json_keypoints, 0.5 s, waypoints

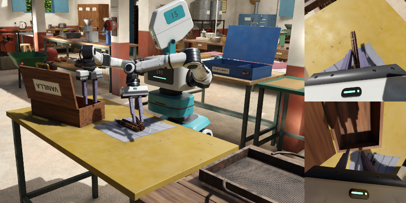R 576 -100 928, 0 0 -100, -100 9 0, 45. L 524 204 882, 24 44 -87, 88 -48 0, 24. Base. Camera 1539 1243 1379, -70 -66 -27, -69 73 2
{"right": {"points": [576.7, -100.2, 1048.4, 608.5, -102.8, 928.2, 543.9, -96.6, 928.5]}, "left": {"points": [495.4, 151.9, 986.3, 543.9, 193.6, 882.4, 505.0, 215.0, 882.3]}, "base": [0.0, 0.0, 0.000]}

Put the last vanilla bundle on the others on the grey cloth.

{"right": {"points": [582.0, -110.6, 1051.5, 612.1, -113.0, 931.6, 552.6, -107.4, 931.4]}, "left": {"points": [462.6, 41.7, 978.9, 491.8, 97.5, 874.9, 453.4, 104.0, 874.9]}, "base": [-0.1, 0.0, 0.000]}
